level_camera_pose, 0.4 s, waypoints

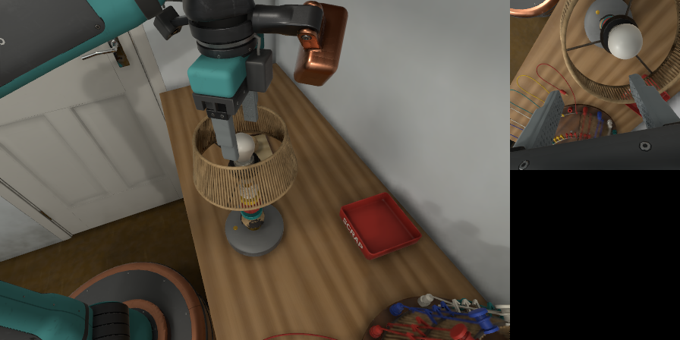R -38 250 286, 0 100 -1, 32 0 95, 72. Camera 1441, -6 76 65, 100 7 0
R490563322500600499532500595072

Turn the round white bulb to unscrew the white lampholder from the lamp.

R487564332500600500538501592072
